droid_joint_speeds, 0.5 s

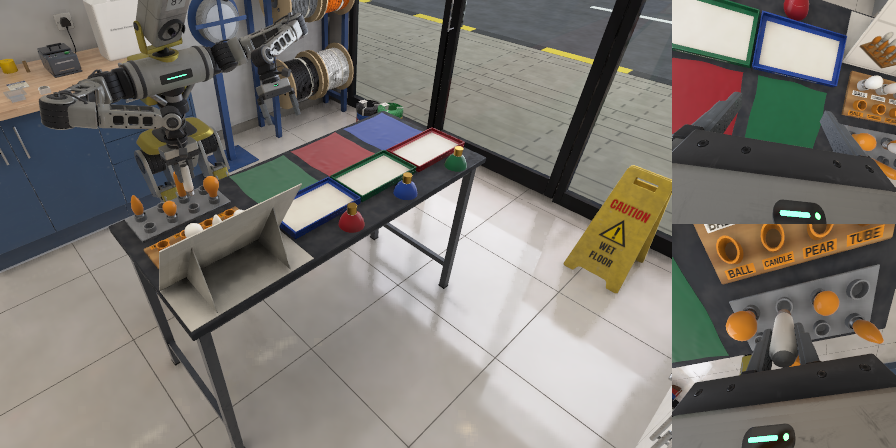R joints 105 43 -110 119 -85 76 -107, 375 -146 154, 0 0 -100, 1 -100 0, 29. L joints 131 62 -119 131 82 -73 69, 419 230 265, 48 0 -88, 1 -100 0, 110. Torso joints 423. Base. Camera 1624 -572 967, -58 50 -64, 65 76 0

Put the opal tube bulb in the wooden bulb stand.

[0.16, 0.11, 0.11, -0.32, 0.23, 0.24, -0.43, 0.78, 0.00, 0.00, 0.00, 0.00, 0.00, 0.00, 0.00, 0.00, 0.001, 0.000, 0.000, 0.000]
